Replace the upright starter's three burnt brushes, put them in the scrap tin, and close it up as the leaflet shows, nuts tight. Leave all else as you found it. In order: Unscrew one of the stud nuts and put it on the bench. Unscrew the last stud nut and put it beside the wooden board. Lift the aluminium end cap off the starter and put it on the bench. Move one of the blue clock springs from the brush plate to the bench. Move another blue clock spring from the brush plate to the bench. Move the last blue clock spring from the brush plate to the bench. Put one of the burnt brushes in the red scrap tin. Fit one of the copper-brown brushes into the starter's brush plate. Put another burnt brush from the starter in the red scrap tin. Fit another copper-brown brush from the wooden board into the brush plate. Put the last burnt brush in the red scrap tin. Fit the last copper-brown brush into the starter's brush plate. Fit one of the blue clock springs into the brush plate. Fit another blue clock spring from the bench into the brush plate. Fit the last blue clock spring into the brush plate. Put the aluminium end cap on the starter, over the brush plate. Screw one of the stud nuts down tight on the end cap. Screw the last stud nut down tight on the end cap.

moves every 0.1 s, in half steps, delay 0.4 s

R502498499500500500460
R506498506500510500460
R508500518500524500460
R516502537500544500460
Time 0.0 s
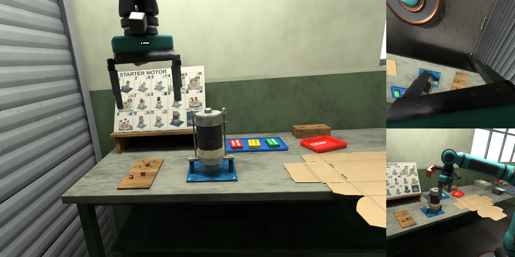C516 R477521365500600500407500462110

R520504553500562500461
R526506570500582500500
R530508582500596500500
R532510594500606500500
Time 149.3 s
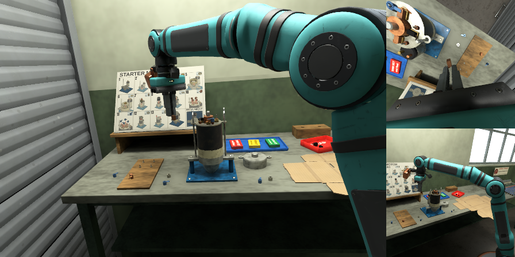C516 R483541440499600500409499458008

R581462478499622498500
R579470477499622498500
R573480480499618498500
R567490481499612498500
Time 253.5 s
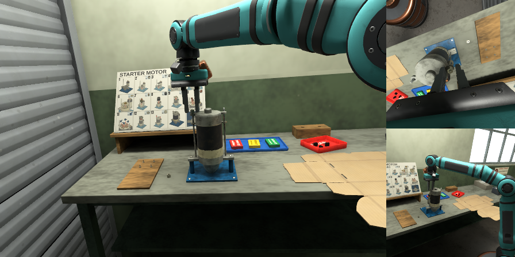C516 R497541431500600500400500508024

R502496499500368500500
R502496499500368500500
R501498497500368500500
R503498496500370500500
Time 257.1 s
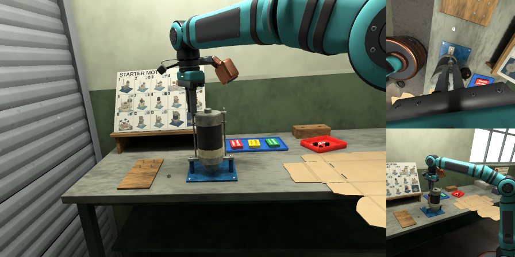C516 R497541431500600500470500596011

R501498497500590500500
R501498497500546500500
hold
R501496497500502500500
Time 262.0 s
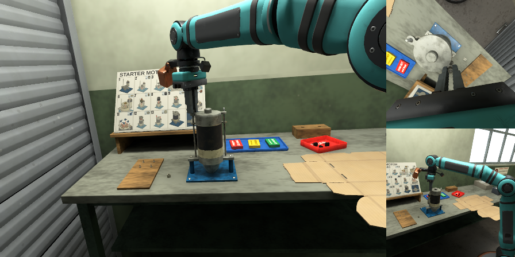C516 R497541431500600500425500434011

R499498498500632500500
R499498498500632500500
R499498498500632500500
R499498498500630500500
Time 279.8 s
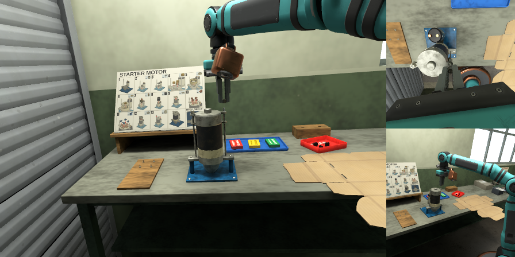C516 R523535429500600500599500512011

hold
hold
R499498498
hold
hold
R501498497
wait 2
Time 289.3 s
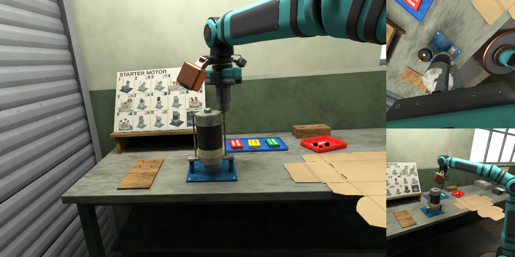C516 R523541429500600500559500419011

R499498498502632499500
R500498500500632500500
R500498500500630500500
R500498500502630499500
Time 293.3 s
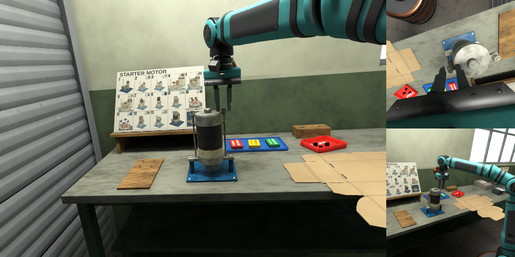C516 R523541429500600500400500495024

R501498497500368500500
R501498497500368500500
R502496499498368501500
R502496499498370501500
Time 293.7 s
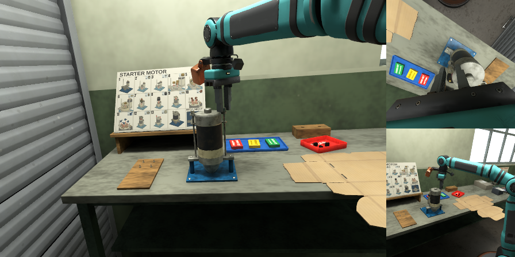C516 R523541429500600500435500424024

R500498500498370501500
R499498498500368500500
R501498497500368500500
R501498497500370500476
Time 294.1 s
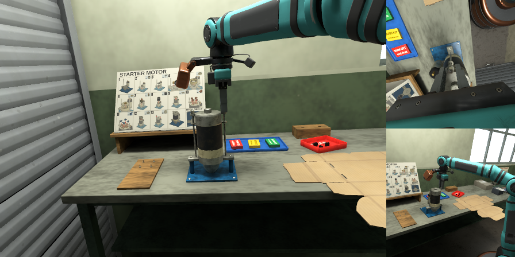C516 R523541429500600500511500401024

R501498497500426500500
R499498498500512500500
R499498498500590500500
R501498497500624500500
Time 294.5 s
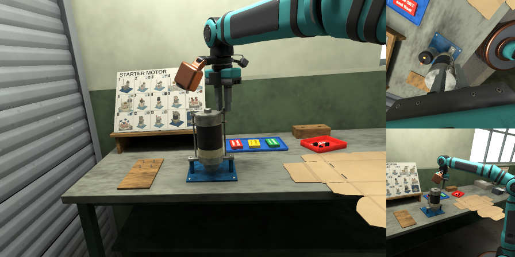C516 R523541429500600500573500432024

R501498497500632500500
R501498497500632500500
R499498498500632500500
R499498498501632502500
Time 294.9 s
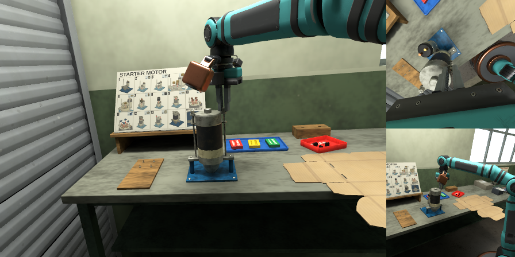C516 R523541429500600500574500433011

R499498498501632502500
R500498500500632500500
R500498500500632500500
R500498500502632499500
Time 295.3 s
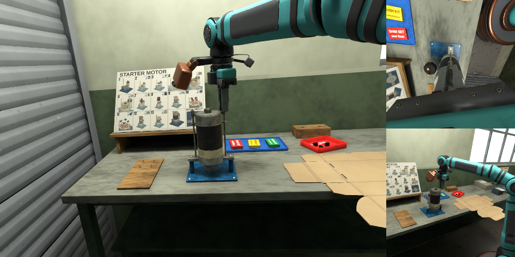C516 R523541429500600500502500400011

R500498500502632499500
R500498500502630499500
R500498500502630499500
R500498500502632499500
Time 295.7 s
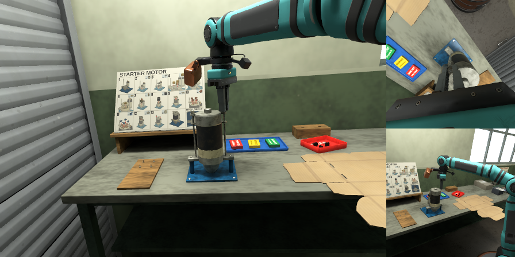C516 R523541429500600499436499423011

R500498500502632499500
R500498500502632499500
R500498500502630499500
R502498499500632500500
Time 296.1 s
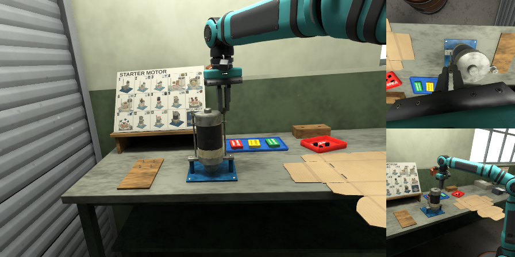C516 R523541429500600499400500504011

R502498499500632500500
R502498499500632500500
R502498499500632500500
R500498500500632500500
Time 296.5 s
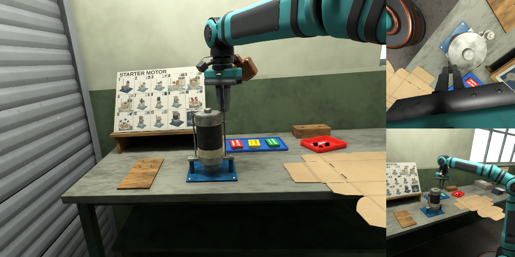C516 R523541429500600500434500575011

R500498500500632500500
R502498499500630500500
R502498499500618500500
R502498499500578500500
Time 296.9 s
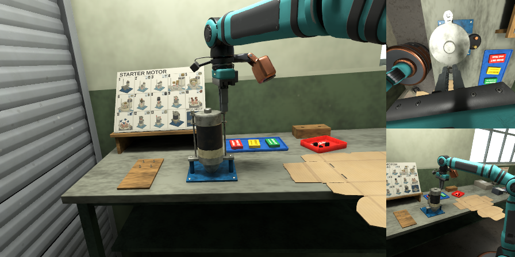C516 R523541429500600500510500599011

hold
hold
hold
R501498497500454500513
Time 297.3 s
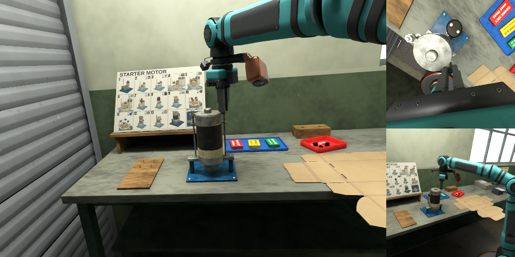C516 R523541429500600500571500570011

R501498497500408500500
R501498497500374500500
R502498499500368500500
R500498500500368500500
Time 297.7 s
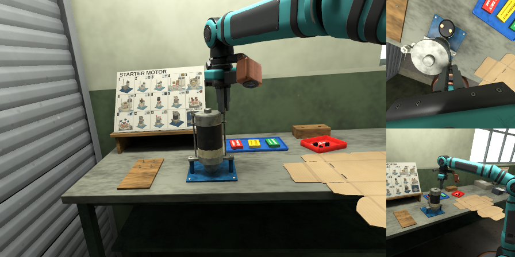C516 R523541429500600500581500558011

R499498498500368500500
R501496497502370499500
R501496497502370499500
R501496497502368499500
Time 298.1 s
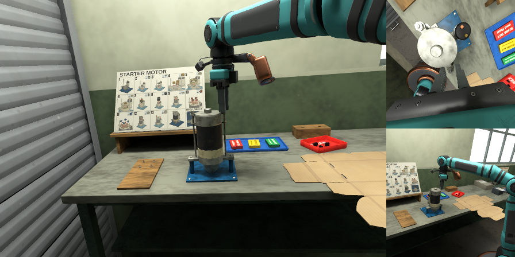C516 R523541429500600500521500598024

R501498497500368500500
R501498497500368500500
R501498497501370502500
R501498497501368502500
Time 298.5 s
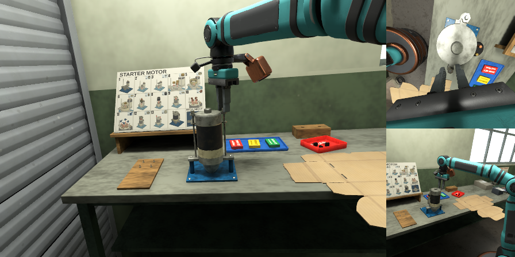C516 R523541429500600500452500588024

R502498499501368502500
R502498499500368500500
R502498499500370500500
R501498497500370500500
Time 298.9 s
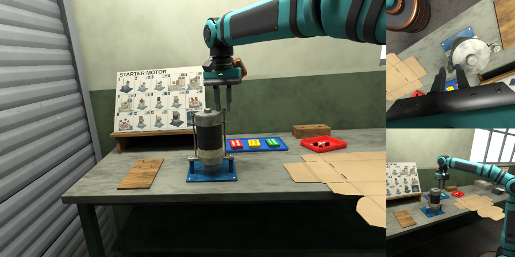C516 R523541429500600500403500525024

R501496497500368500500
R501496497500368500500
R499498498500368500500
R500498500498368501500
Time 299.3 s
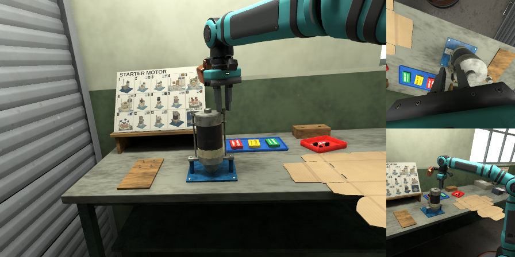C516 R523542429500600500421500439024

R502498499498368501500
R502498499498368501500
R501498497500370500500
R501498497500370500500
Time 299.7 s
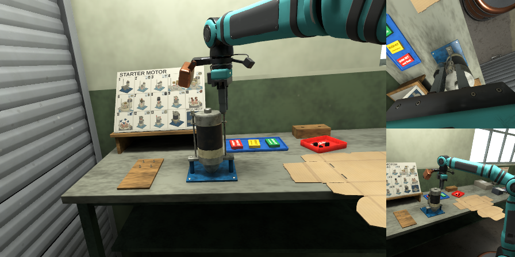C516 R523541429501600500480501402024

R501498497500370500476
R501498497500424500500
R499498498500512500500
R499498498500590500500
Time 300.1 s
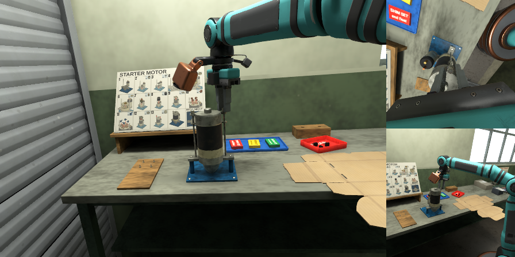C516 R523541429500600500566500425024

R499498498500626500500
R502498499500632500500
R502498499500632500500
R502498499500632500500
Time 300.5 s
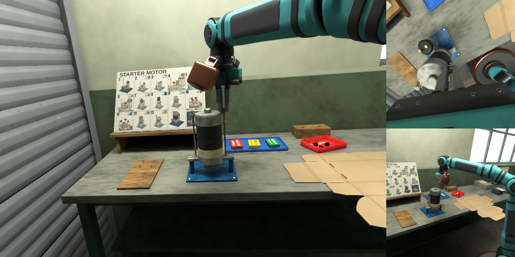C516 R523541429500600500586500449011

R499498498500632500500
R499498498501632502500
R499498498500632500500
R500498500502632499500
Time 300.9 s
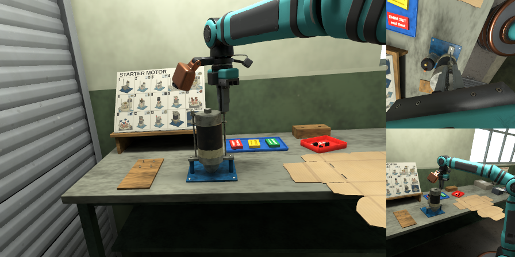C516 R523542429500600500522500403011

R502498499502630499500
R502498499502630499500
R500498500502632499500
R500498500502632499500
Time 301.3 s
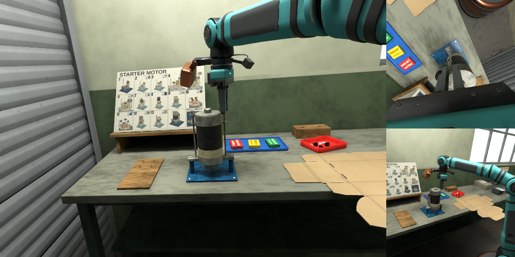C516 R523542429500600499444499417011

R500498500502632499500
R500498500502630499500
R500498500500632500500
R502498499500632500500
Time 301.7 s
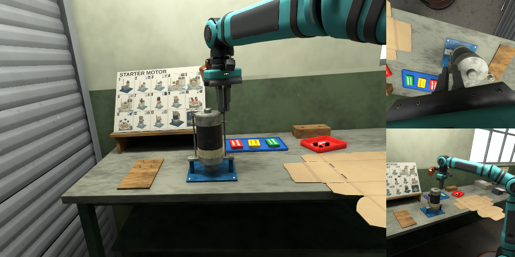C516 R523542429500600500401500484011

R502498499500632500500
R502498499500632500500
R500498500499632498500
R499498498499632498500
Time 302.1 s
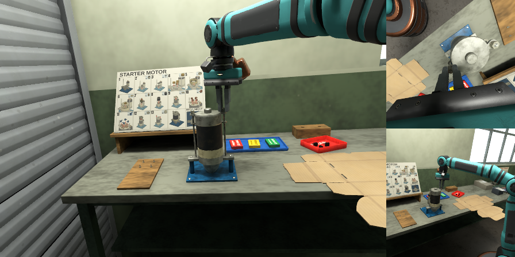C516 R523542429500600500415500552011

R499498498500630500500
R500498500500630500500
R502498499500630500500
R502498499500618500500
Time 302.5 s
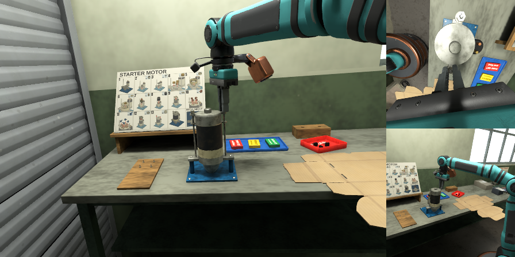C516 R523542429500600500480500598011

R502498499500578500500
R502498499500536500500
hold
hold
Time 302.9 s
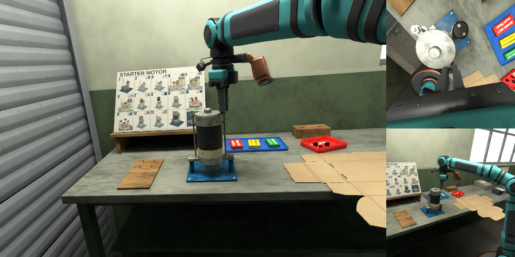C516 R523542429500600500557500582011

R499498498500454500513
R499498498500408500500
R499498498500374500500
R502496499500368500500
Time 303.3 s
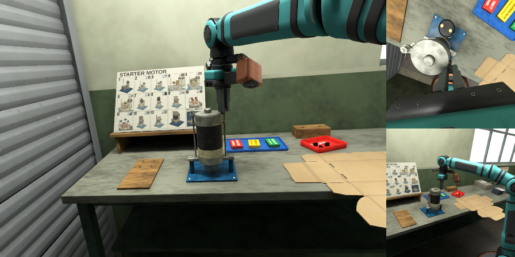C516 R523542429500600500582500558011

R501496497500368500500
R501496497500368500500
R501498497500368500500
R501498497503368501500
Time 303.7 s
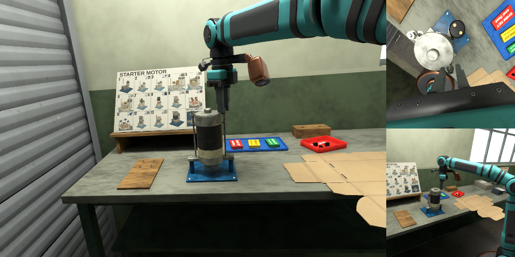C516 R523542429500600500550500587024

R502498499503368501500
R501498497501370502500
R501498497500370500500
R501498497500370500500
